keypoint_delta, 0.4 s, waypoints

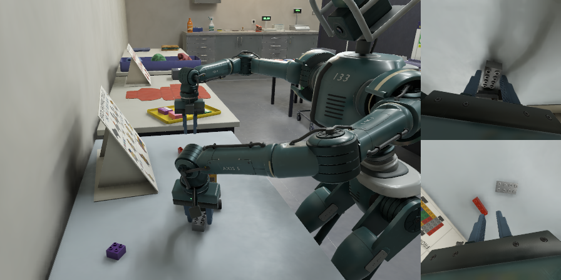R -77 432 1231, 0 100 0, 100 0 5, 24. L -27 511 761, 7 94 33, -98 0 20, 41. Base. Camera 533, 0 36 93, 100 0 0

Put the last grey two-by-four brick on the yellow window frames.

R500500500 L500500500539500491461500507 B500500500
